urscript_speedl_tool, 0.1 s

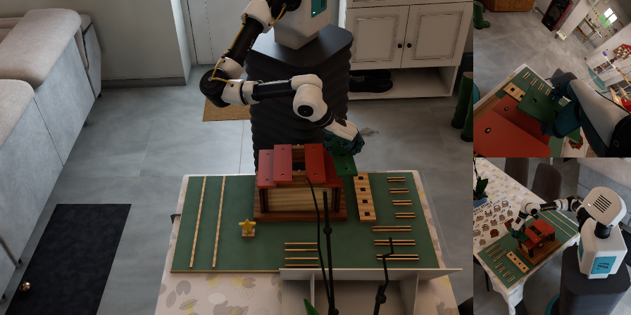R 230 998 1135, 1 100 -2, 100 -1 1, 53, tips 15 12 124, 24 80 125, 6 80 125, -10 43 56, -22 41 51. Base. Camera 1254, -6 66 75, 100 9 0

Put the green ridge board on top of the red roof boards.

speedl(in_tool([0.006, -0.001, -0.003, 0.00, 0.00, 0.00]), a=5)
rq_move(153)
set_thumb([0.000, 0.000, 0.000])
set_index([0.000, 0.000, 0.000])
set_middle([0.000, 0.000, 0.000])
set_ring([0.000, 0.000, 0.000])
set_little([0.000, 0.000, 0.000])
set_base([-0.180, -0.062, -0.15])
